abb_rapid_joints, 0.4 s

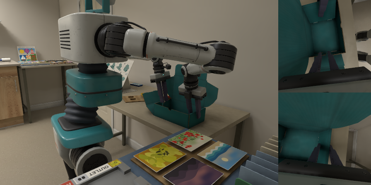R joints 80 42 -99 104 61 -65 60, 521 -171 54, 33 6 -94, 16 -99 0, 37. L joints 76 26 -87 94 76 -74 -13, 490 42 82, 12 -20 -97, -98 -17 -8, 26. Torso joints 394. Base. Camera -242 -797 415, 53 81 -26, 84 -54 2
T_ROB_R: MoveAbsJ [79.8,42.5,-99.3,103.6,61.5,-65.3,59.5], vmax, fine, tool0;
T_ROB_R: g_MoveTo 36.7;
T_ROB_L: MoveAbsJ [76.3,26.4,-87.4,93.8,75.7,-74.3,-13.0], vmax, fine, tool0;
T_ROB_L: g_MoveTo 25.9;
Set_torso [394.0];
Set_base [0.0,0.0,0.0];

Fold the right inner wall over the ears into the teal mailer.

T_ROB_R: MoveAbsJ [72.8,47.4,-101.3,109.5,39.5,-57.5,70.5], vmax, fine, tool0;
T_ROB_R: g_MoveTo 11.8;
T_ROB_L: MoveAbsJ [75.8,26.0,-87.7,92.5,76.0,-74.1,-13.7], vmax, fine, tool0;
T_ROB_L: g_MoveTo 26.7;
Set_base [0.0,0.1,0.0];
